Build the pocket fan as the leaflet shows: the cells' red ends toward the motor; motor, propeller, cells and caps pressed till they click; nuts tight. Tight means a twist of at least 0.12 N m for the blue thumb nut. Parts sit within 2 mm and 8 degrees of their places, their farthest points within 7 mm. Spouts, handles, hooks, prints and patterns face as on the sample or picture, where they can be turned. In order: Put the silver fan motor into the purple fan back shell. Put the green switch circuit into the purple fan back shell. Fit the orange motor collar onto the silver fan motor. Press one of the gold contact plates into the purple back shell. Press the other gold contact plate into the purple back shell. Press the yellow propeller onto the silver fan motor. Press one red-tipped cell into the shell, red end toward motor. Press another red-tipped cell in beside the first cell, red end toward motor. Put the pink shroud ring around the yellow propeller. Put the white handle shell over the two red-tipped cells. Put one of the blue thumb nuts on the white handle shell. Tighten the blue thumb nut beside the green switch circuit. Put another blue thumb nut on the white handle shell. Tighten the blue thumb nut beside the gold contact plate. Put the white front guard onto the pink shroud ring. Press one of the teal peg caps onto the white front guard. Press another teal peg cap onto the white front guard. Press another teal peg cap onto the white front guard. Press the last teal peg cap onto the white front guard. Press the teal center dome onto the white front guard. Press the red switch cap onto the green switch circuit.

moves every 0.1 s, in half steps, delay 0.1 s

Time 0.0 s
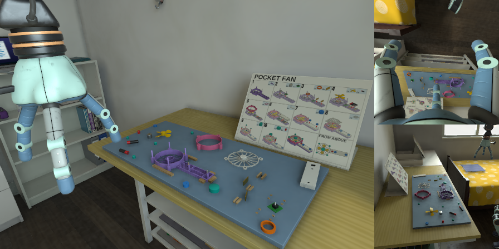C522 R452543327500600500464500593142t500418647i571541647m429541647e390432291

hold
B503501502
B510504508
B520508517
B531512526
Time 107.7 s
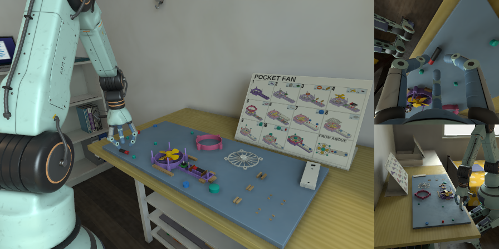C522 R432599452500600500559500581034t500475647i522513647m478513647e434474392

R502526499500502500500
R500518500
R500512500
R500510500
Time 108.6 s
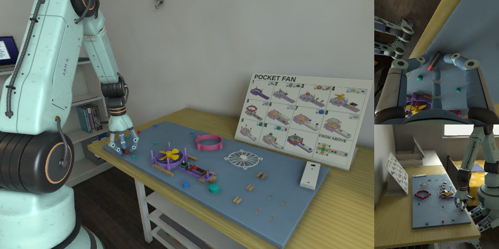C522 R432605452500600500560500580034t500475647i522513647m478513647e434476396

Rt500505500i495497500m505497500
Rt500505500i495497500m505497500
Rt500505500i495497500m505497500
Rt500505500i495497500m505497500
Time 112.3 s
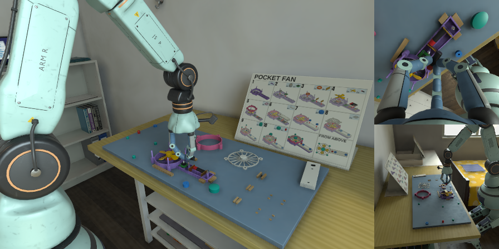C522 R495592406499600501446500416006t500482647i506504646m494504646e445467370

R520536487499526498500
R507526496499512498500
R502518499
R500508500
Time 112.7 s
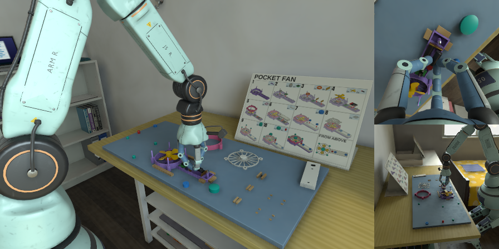C522 R500599403500600500431500428006t500482647i506504646m494504646e452471373

hold
hold
hold
hold
R497504499508498493500
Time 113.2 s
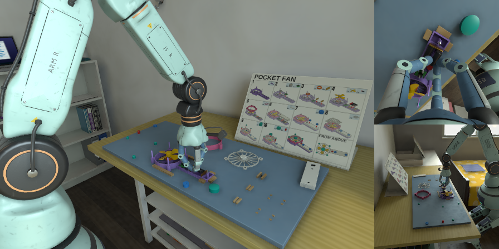C522 R500600403500600500431500427006t500482647i506504646m494504646e453471374

R496506497517498486500
R495506496522498483500
R495506496521500481500
R497504495513500486500
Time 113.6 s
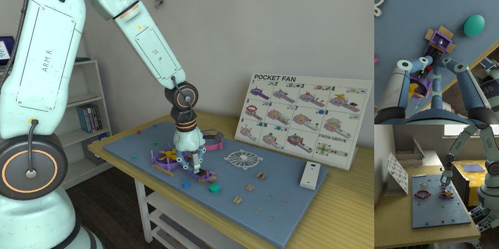C522 R499601403508599511433514427006t500482647i506504646m494504646e450469371

R500504496507500492500
hold
R500502500
hold
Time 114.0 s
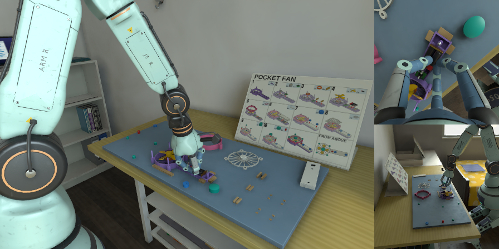C522 R499602403516597518434524429006t500482647i506504646m494504646e448468370

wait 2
Rt500508496i493495495m507495495
Rt500504498i500499498m500499498
Rt500500499i509504500m491504500
Rt500498500i511506501m488506501
Ri511505501m489505501
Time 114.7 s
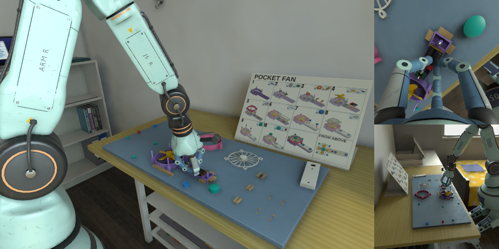C522 R499602403516597518434523429011t500482646i510506645m491506645e448468370

Ri506503501
hold
Rm499500500
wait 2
R501498502497500504500
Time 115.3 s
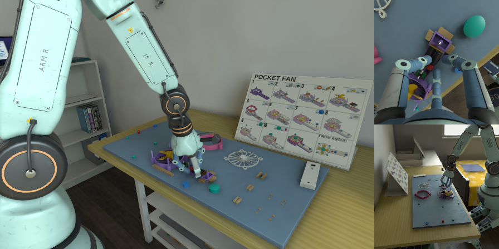C522 R499602403516597518434523429025t500480647i518510646m482510646e448468370

R501494502491500509500
R503488505486500512500
R508480509483500514500
R514482513481500515500
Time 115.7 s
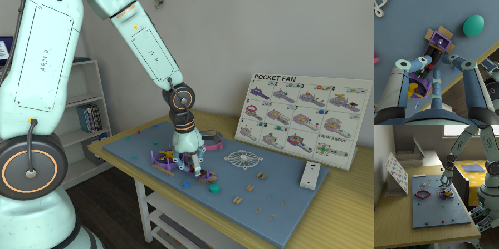C522 R499600403510599512433515427025t500480647i518510646m482510646e449469371

R520492519483500514500
R517502518487500510500
R508510509
R501516502
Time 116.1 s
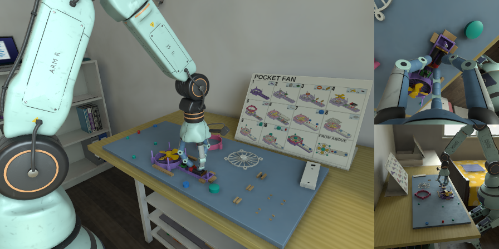C522 R502598406501600500432501427025t500480647i518510646m482510646e454472375

R500518500
R500520500
R500524500m501501501
R500524500i500501501
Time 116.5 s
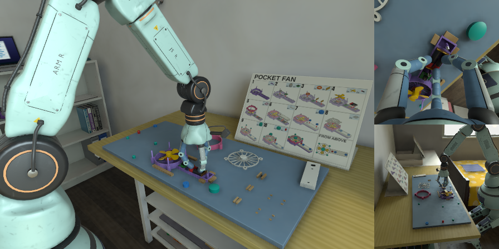C522 R503600406500600499432499427025t500480647i518510646m482510646e456473376

R500526500m501501502
R500528500
Ri500502503m501502503
R501524502
R501512502i499503503
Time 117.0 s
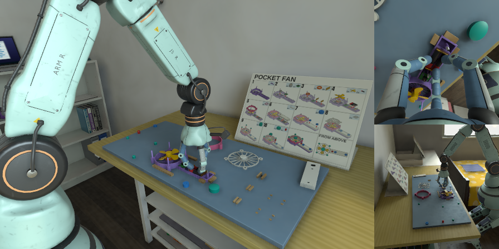C522 R502601406500600499432499427024t500480647i518509645m482509645e456473377

R502506499m500503503
R500502500
R500502500
Ri500502501
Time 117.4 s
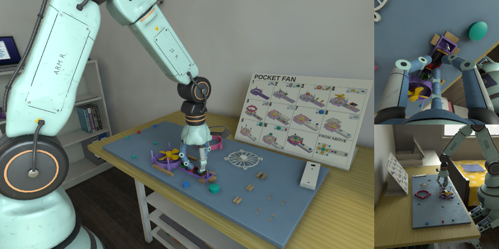C522 R503601407500600499432499427024t500480647i517510647m482510647e455473376

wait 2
R500482504t500489500i510508500m490508500
R503462514500496500500t500477500i524515499m476515499
R510462538500486500500t500468500i530517498m470517498
R515474560501478502500t500464500i532517499m468517499
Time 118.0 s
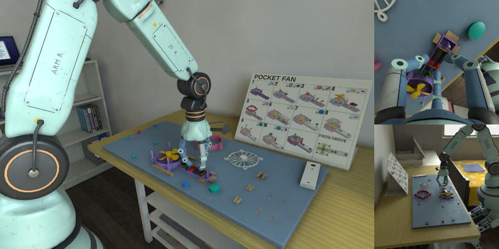C522 R503597408500600499433499426046t500469647i526517648m474517648e453472375

R518486573501474502500t500472500i525513499m475513499
R519496574502472499500t500482499
R519502574502468499500i507503499
R519504574502464499500
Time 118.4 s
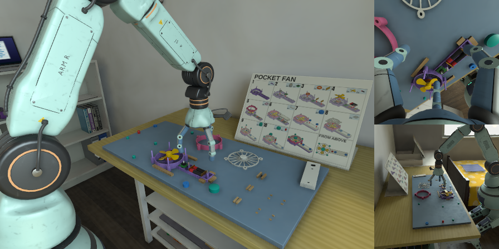C522 R507593422500600499448499415120t500432647i559535647m441534647e456475380

R518504573500464500500
R519504574500466500500
R519506574503468501500
R520506576503468501500
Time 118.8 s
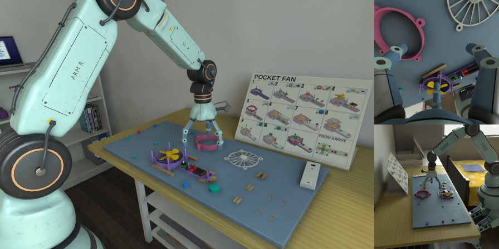C522 R511594438500600498472498404126t500429646i561535647m438536646e461482389

R519506574502472499500
R518506568502478499500
R513508552502484499500
R508508535502492499500
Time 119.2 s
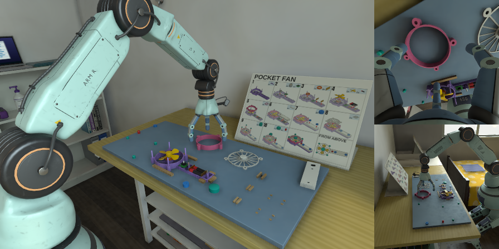C522 R516595454500600499493499400126t500429646i561535647m438536646e466491398

R505508518
R503510505
R501508502
hold
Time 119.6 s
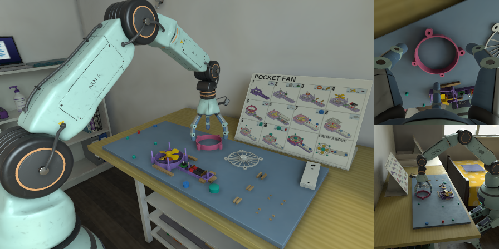C522 R517597459500600500497500400126t500429646i561535647m438536646e467494401

hold
hold
hold
R501512497
R500524496
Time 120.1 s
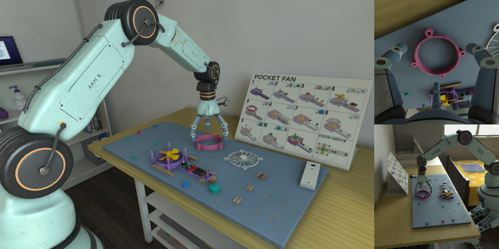C522 R517597459500600500497500400126t500429646i561535647m438536646e467495401

R499526498
R500518500
R500512500
R500508500
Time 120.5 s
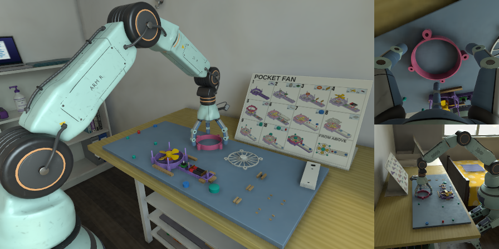C522 R517602459500600500497500400126t500429646i561535647m438536646e468496402

hold
R500502500
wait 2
Rt500507500i496498500m505497500
hold
Ri496497500
